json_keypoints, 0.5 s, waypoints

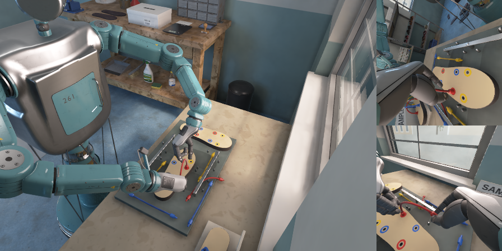R 601 -50 112, -13 56 -82, 97 23 0, 0, tips 16 36 124, 16 58 127, 7 45 63. L 564 79 89, 35 -17 -92, 49 87 2, 9, tips 15 -30 125, 15 -64 125, 7 -44 75. Base. Camera 841 -498 817, -32 68 -65, 89 45 3
{"right": {"points": [616.4, -116.6, 210.7, 591.0, -52.0, 112.3, 611.0, -47.2, 112.4], "thumb": [16.5, 36.0, 124.4], "index": [16.5, 58.3, 126.6], "middle": [6.8, 44.6, 62.9]}, "left": {"points": [522.2, 100.2, 199.6, 571.1, 92.1, 89.4, 557.0, 66.8, 88.8], "thumb": [15.0, -29.9, 124.7], "index": [15.0, -64.1, 125.4], "middle": [6.6, -43.6, 74.7]}, "base": [0.0, 0.0, 0.000]}

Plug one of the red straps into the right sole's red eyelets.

{"right": {"points": [569.1, -113.9, 206.3, 558.5, -55.4, 101.6, 578.5, -55.3, 101.5], "thumb": [17.7, 44.8, 121.6], "index": [17.1, 49.0, 123.8], "middle": [6.8, 44.6, 63.7]}, "left": {"points": [523.5, 83.6, 233.3, 558.1, 97.1, 118.3, 555.3, 67.8, 117.8], "thumb": [15.0, -29.4, 124.8], "index": [15.3, -64.1, 125.5], "middle": [6.6, -43.5, 74.7]}, "base": [0.0, -0.1, 0.000]}
